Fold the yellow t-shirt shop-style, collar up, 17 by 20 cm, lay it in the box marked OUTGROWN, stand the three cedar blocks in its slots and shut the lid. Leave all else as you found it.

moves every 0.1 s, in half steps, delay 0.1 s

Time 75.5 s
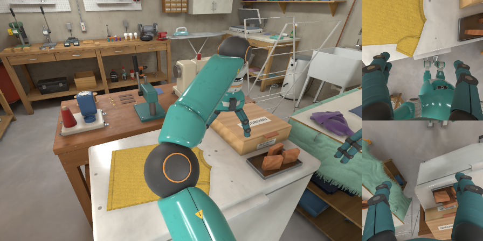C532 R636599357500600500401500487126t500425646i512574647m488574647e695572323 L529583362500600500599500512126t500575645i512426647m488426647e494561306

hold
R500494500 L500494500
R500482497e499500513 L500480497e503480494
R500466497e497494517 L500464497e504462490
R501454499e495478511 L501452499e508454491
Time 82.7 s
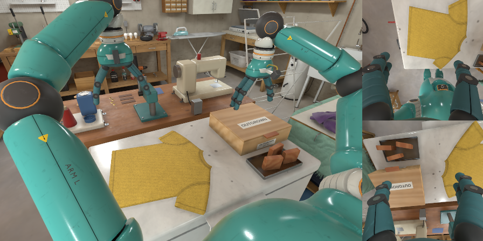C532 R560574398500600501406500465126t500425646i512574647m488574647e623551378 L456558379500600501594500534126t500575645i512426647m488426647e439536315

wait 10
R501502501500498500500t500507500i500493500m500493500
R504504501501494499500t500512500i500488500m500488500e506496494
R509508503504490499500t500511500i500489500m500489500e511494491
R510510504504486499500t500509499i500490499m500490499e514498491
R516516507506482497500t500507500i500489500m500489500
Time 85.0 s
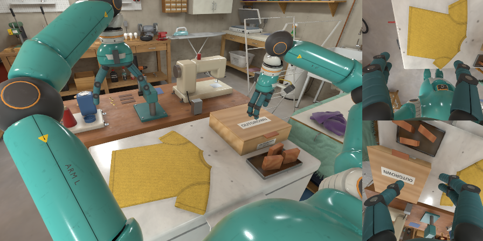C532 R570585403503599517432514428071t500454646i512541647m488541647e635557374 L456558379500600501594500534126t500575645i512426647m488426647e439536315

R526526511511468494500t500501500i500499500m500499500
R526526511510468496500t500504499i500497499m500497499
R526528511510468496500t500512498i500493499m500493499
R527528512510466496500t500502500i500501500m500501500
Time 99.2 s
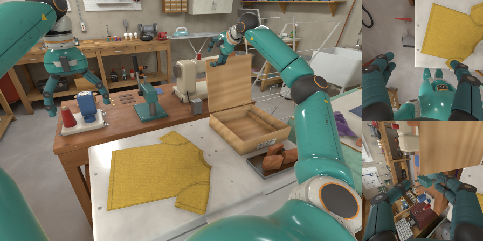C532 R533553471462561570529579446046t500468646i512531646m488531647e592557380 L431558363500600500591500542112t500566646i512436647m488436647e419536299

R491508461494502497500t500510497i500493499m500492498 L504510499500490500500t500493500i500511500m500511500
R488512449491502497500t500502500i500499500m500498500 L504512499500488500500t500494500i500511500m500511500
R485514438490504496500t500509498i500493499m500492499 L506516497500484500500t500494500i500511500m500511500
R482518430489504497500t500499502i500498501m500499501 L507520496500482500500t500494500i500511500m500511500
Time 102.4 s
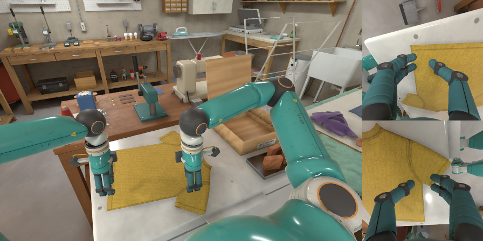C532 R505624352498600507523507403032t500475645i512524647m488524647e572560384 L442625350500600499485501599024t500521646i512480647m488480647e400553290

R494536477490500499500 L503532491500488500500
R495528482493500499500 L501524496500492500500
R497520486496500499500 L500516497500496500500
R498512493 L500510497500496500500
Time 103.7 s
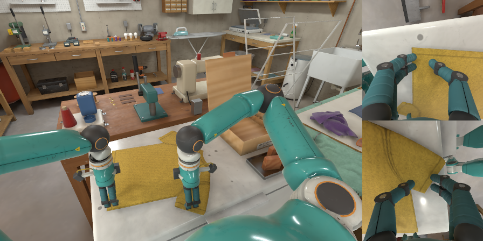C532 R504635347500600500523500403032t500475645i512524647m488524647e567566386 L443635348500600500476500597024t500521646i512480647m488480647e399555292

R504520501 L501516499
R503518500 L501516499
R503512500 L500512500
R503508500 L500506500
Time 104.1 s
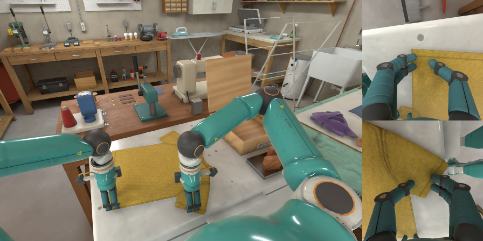C532 R505639347500600500523500403032t500475645i512524647m488524647e567569387 L443638348500600500476500597024t500521646i512480647m488480647e399557293

R501506501
Ri500501500 L500502500
Lt500500499
hold
Lt500501499
Lt500501500i500501500m500501500
Rt500504500i500496500m500496500 L500502500t500496500i500505500m500505500
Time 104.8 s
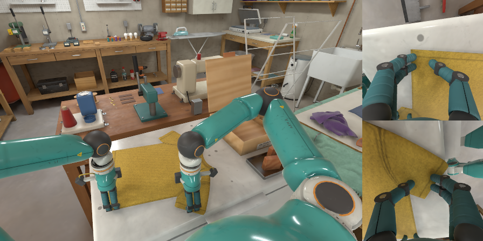C532 R505639347500600500523500403032t500475645i512523646m488524646e567569387 L443639348500600500476500597025t500522645i512480647m488480647e399557293

Lt500496501
Rt500504500i500496500m500496500 L500502500i500505500m500505500
Rt500504500i500496500m500496500 Lt500496500i500505500m500505500
Rt500504500i500496500 L500504500t500495500i500505500m500505500
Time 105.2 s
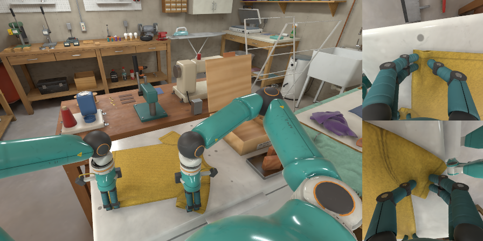C532 R505639347500600500523500403024t500479645i512520646m488520646e567569387 L443639348500600500476500597016t500518646i512485647m488485647e399557293

Rt500504500i500496500m500497500 Lt500495500i500505500m500505500
Rt500504500i500496501m500497501 Lt500495500i500505500m500505500
Rt500504500i500496501m500497501 Lt500495500i500505500m500505500
Rt500504501i500496501m500497501 Lt500495500i500505500m500505500
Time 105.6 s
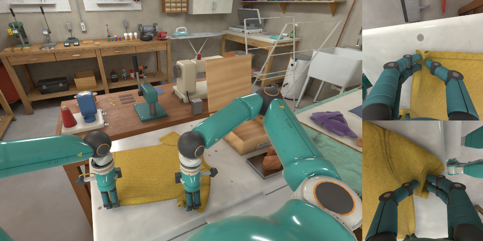C532 R505639347500600500523500403015t500483645i512515646m488516646e567569387 L443639348500600500476500597004t500512645i512491647m488491647e399557293

Rt500504500i500495500m500496500 Lt500495500i500505500m500505500
Rt500505500i500495500m500496500 Lt500495500i500505500m500505500
Rt500506500i500495500m500496500 Lt500499500i500506500m500506500
Ri500495500m500496501 Lt500497499i500503499m500503499
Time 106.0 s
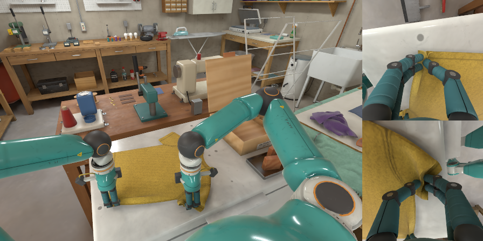C532 R505639347500600500523500403005t500488646i512509646m488511646e567569387 L443638348500600500476500597000t500509646i512494647m488494648e399557293

Rt500505500i500495500m500496501 Lt500488495i500509496m500510496
Rt500505500i500495500m500496500 Lt500479490i500515492m500515492
Rt500506500i500495500m500495500 Lt500476486i500518490m500519490
Rt500501499i500494500m500495500
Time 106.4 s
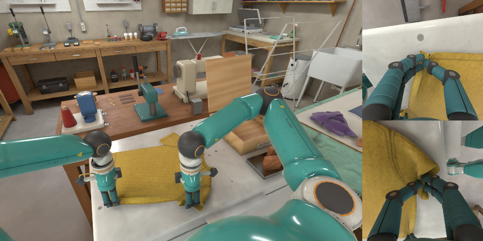C532 R505639347499600501523501403000t500492647i512506647m488508647e567569387 L443639348500600500476500597000t500508646i512496647m488496647e399557293

Ri500498499m500494500 Lt500477487
Rt500504498i500497498m500498499
Rt500514494i500491495m500493496
Rt500522490i500485493m500487493
Rt500526486i500481490m500483491 L500502500
R500502500
R501498499 L499498499
R501492499 L500492497
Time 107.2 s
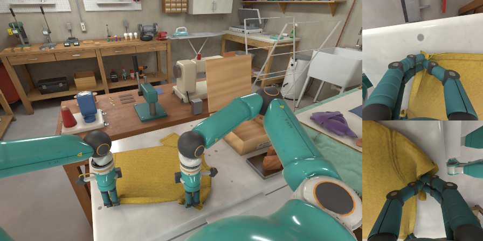C532 R505639347500600500523501403000t500493646i512505647m488505647e567569387 L443639348500600500476500597000t500507646i512496647m488496647e399557293

R501484496 L501490496
R501480496 L501490493
R501480493 L501490490
R503482491 L501492490
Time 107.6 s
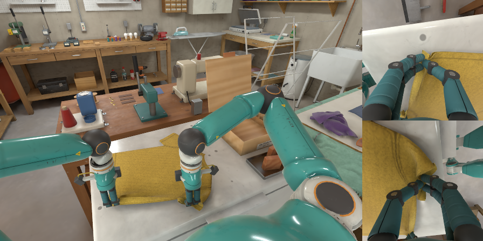C532 R505636346500600500523501403000t500494646i512505647m488505647e567568387 L443636347500600500476500597000t500507645i512496647m488496647e399557292

R503484489 L504494487
R503484486 L505496486
R504486484 L504496484
R503488486 L503498486
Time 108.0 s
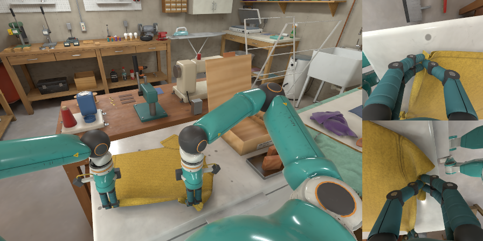C532 R506632343500600501523501403000t500494646i512505647m488505647e567565386 L444635344500600500476500597000t500507645i512496647m488496647e398556290

R501490490 L503498489
R501494493 L503500491
R501498496 L501500496
hold
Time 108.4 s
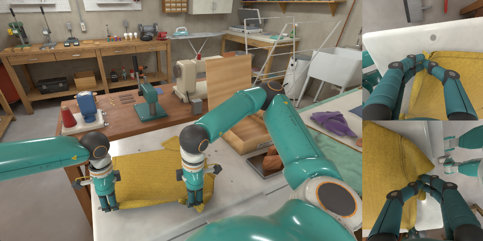C532 R506630342500600501523501403000t500494646i512505647m488505647e566564385 L445635341500600500476500597000t500507645i512496647m488496647e397556288

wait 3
R499498501
R500496503497500500500
R499494507 L500498503499500499500
R499492510496500499500 L499498504496500499500
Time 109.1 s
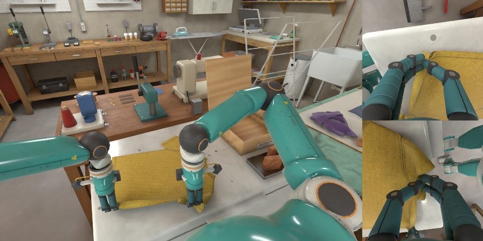C532 R506630342500600500523500403000t500494646i512505647m488505647e567564385 L445635342500600500476500597000t500507645i512496647m488496647e397556288

R497488514496500499500 L499498504496500499500
R496486516496500499500e513492498 L500498506494500497500
R495484520493500499500 L499496507493500499500
R495482523491500497500 L497496509493500499500
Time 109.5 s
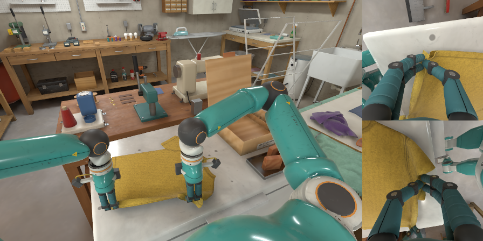C532 R506628344501600497524497403000t500494646i512505647m488505647e569563385 L444634343501600496476504597000t500507645i512496647m488496647e398556289

R493480530491500497500 L497496511491500497500
R492482531491500497500 L497496511491500497500
R492484531491500497500 L497498511490500499500e510494518
R492488534491500497500 L497498509490500499500
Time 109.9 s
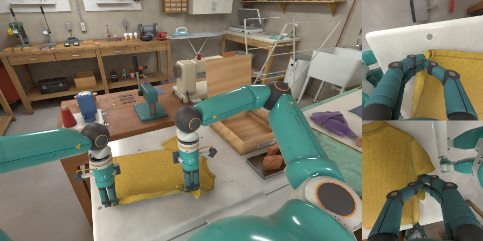C532 R504623350502599490523490403000t500494646i512505647m488505647e571564386 L444633345503600490476510597000t500507645i512496647m488496647e399556292

R491492536490500499500 L497498511491500497500
R491496536490500499500 L496500513491500497500
R492498537491500497500 L497500511490500499500
R492500537491500497500 L497500511491500497500
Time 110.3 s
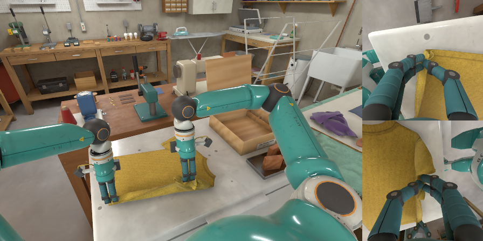C532 R502621357504598483523482404000t500494646i512505647m488505647e572566386 L443633347504598483476517596000t500507645i512496647m488496647e401556296

R491506536491500497500 L497502511491500497500
R489510534491500497500 L497502511491500497500
R492514534491500497500 L497502511490500499500
R492516534491500497500 L497504511490500499500
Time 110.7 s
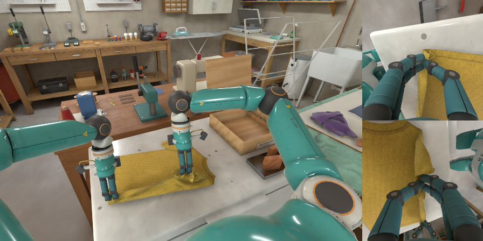C532 R500622365506597476523475406000t500494646i512505647m488505647e571569387 L443633349506597476477524594000t500507645i512496647m488496647e403557301

R494518533493500499500 L496506510491500497500
R493520530491500497500 L496506510491500497500
R492524528491500497500 L496504510490500499500
R493526527490500499500 L499506510490500499500
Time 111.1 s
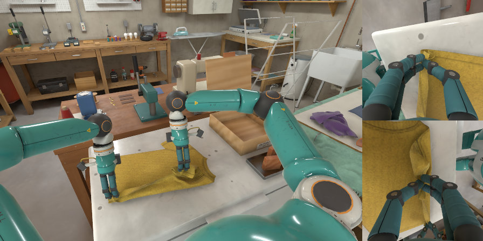C532 R499626372508595470522469408000t500494646i512505647m488505647e569574388 L442634351508595470477531592000t500507645i512496647m488496647e405559305

R495526523492500500500 L497508509491500497500
R495524520493500499500 L499508507491500497500
R496524516494500497500 L499506507493500499500
R497522511494500497500 L497506506494500500500
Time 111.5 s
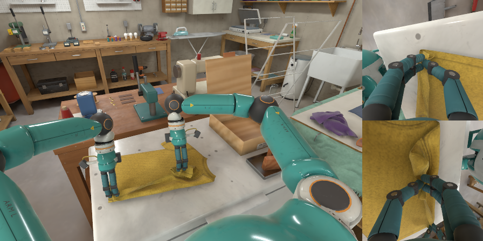C532 R497631377509593463522462410000t500494646i512505647m488505647e567578389 L442635353509592463478538590000t500507645i512496647m488496647e407562309

R497518509496500499500 L499504504496500499500
R497514506497500500500 L499504501496500499500
R499508504
R500506503499500499500 L500502500
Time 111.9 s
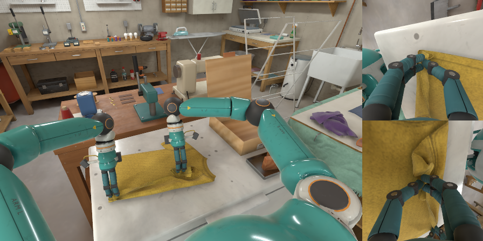C532 R497635379510591460522459412000t500494646i512505647m488505647e565581389 L442636354510591459478542588000t500507645i512496647m488496647e408563311

hold
hold
hold
hold
R500500500501500501500 L499500501
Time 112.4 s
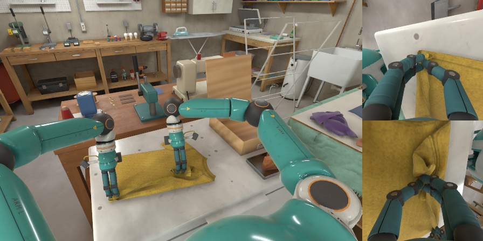C532 R497636379510591459522458412000t500494646i512505647m488505647e564582390 L442636354510591459478542588000t500507645i512496647m488496647e408563311

R499498501t500516490i500487493m500489494 L500500503503500500500t500484491i500511494m500512493
R499498504506500503500t500499497i500504498m500504498 L500500503507500501500t500501497i500495498m500496498
R499498504509500503500t500483500i500516500m500517500 L499498504509500503500t500516500i500484500m500484500
R499498504511500503500t500480501i500519501m500520501 L499496504511500503500t500519500i500481500m500481500
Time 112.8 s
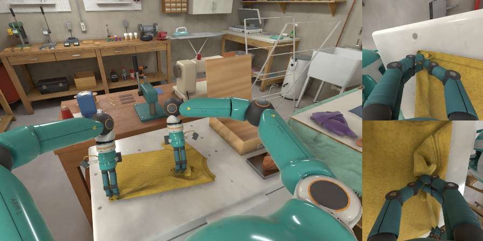C532 R496636380509592462522461411000t500492644i512506646m488507645e565581390 L441636354509592462478539589000t500509644i512494646m488494646e408563311

R499498507514500503500t500482501i500518501m500517501 L500496506514500503500t500517501i500482501m500482501
R499496507514500503500t500492500i500509500m500508500 L497498506513500504500t500507500i500490500m500490500
R499496507514500503500t500498500 L497498506513500504500m500496500
R499498507513500504500 L497498506514500503500i500499500
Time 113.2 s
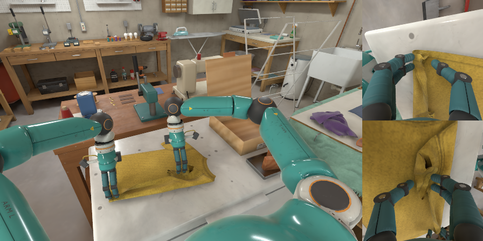C532 R496635381507596471523470407035t500473646i512525647m488525646e566579389 L441636356507595471477530593034t500526645i512475646m488475647e406561308

R499498504513500504500 L500496506514500503500
R499498504513500504500 L500498506511500503500e498486487
R499498504510500501500 L499498504509500503500
R499498504507500501500 L497498503507500501500
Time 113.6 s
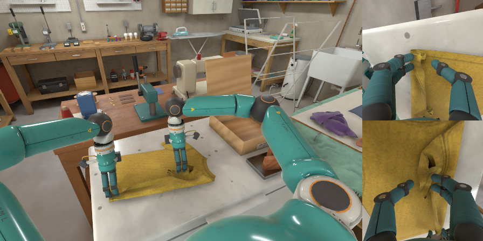C532 R496635383504598481523480405035t500473646i512525647m488525646e568577389 L441635357505598480477521595035t500526645i512475646m488475647e405559305

R499498501504500501500 L499500501504500501500
hold
hold
L500500500501500501500
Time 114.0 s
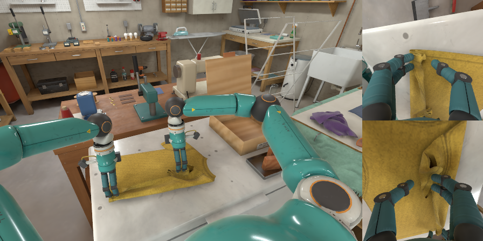C532 R496635383504599483524483404035t500473646i512525647m488525646e568577389 L441635358504598483476518596035t500526645i512475646m488475647e405558304

R500498500503500500500 L500498500503500500500
R501496499504500501500 L501496499503500500500
R503494497506500503500e506484497 L503496500504500501500
R504492496507500501500e508486497 L504494499507500501500
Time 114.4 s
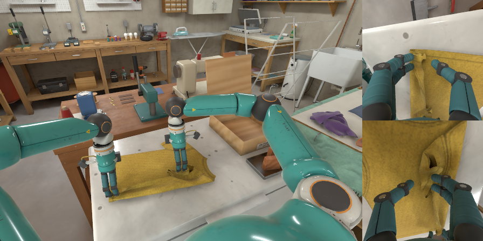C532 R496634383503599485524485404035t500473646i512525647m488525646e568576389 L441635357504599485476516596035t500526645i512475646m488475647e404558303

R506492494510500501500e508486497 L504494499510500501500
R505494491511500503500 L504494496511500503500
R503488491513500504500 L506490497511500503500
R505494491511500503500 L506494497509500503500
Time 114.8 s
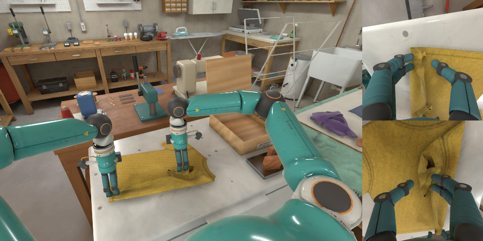C532 R497632382501600493524493403035t500473646i512525647m488525646e570573388 L442633357502600492476508597035t500526645i512475646m488475647e403556300

R504494493511500503500 L506494497510500504500
R505496491513500504500 L507496498511500503500
R507498490513500504500 L507498496511500503500
R507498490511500503500 L507498496511500503500
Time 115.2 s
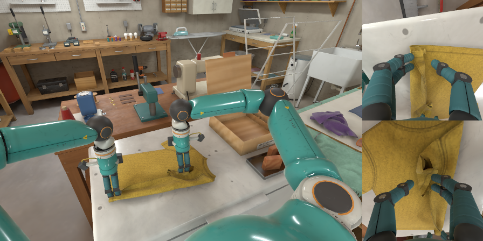C532 R498631380499600502524503403035t500474646i512525647m488525646e572570388 L443632357500600500476500597035t500526645i512475646m488475647e403555298

R507500487513500501500 L506498497511500503500
R508502486514500503500 L506500497511500503500
R508502486513500504500 L508500494510500501500
R508500486511500503500 L510500496510500501500
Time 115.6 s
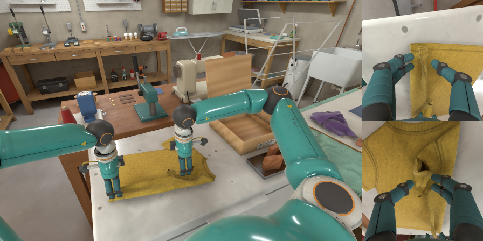C532 R500632378497599512524513404035t500474646i512525647m488525646e574569387 L444632356498600509476491597035t500526645i512475646m488475647e401554295

R508502486511500503500 L510500496511500503500
R505502489511500503500 L508500494510500504500
R505504491511500503500 L510500496510500504500
R504510496514500503500 L508500497511500503500
